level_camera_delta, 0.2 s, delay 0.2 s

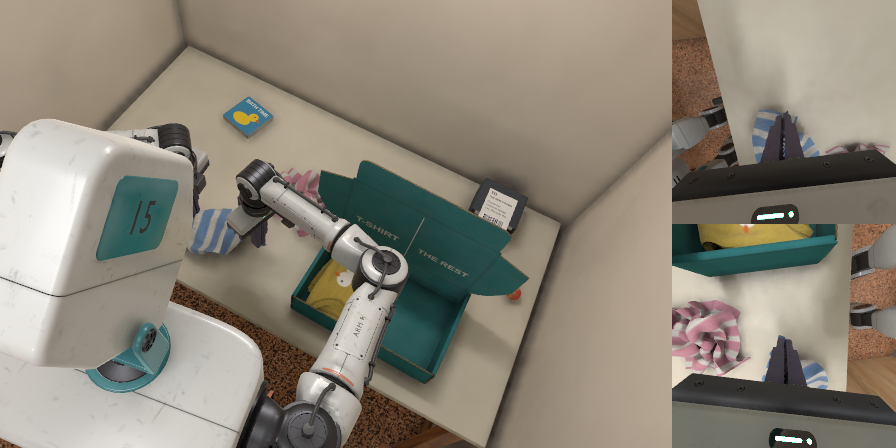R -62 1109 541, -1 100 0, -69 -1 -73, 2. L -220 1102 609, 0 100 0, 41 0 91, 3. Base. Camera 1179, 9 88 47, 99 -11 0

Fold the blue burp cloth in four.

R528435496500484499499 L509440515499506501497 B500500500
